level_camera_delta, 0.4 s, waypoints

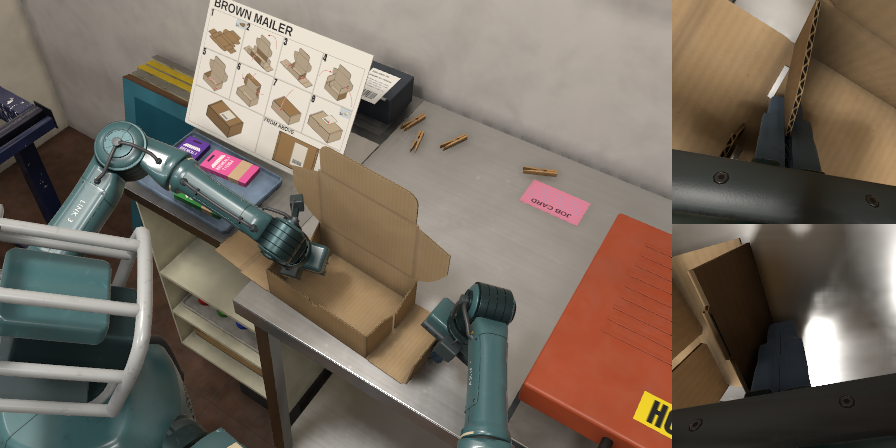R 172 1020 609, -23 95 19, 74 30 -60, 0. L -56 1023 812, 18 87 46, 94 0 -35, 2. Base. Camera 1041, 0 75 66, 100 0 0

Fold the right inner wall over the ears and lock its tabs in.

R480458518510500513516 L499517498502500499501 B500500500
